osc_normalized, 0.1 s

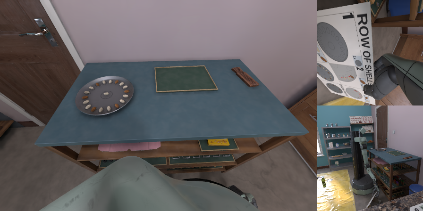R 527 -298 254, -9 -82 -56, 87 21 -45, 28, tips 20 33 148, 27 80 149, 5 81 149, -16 82 145. Base. Camera 75 63 1272, 37 53 -76, 82 -58 0

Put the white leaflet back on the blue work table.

[0.000, 0.000, 0.000, 0.000, 0.000, 0.000, 0.68, 0.005, 0.075, -0.023, 0.000, -0.044, -0.016, 0.000, -0.023, -0.010, 0.000, -0.019, 0.000, 0.000, 0.000, 0.000]
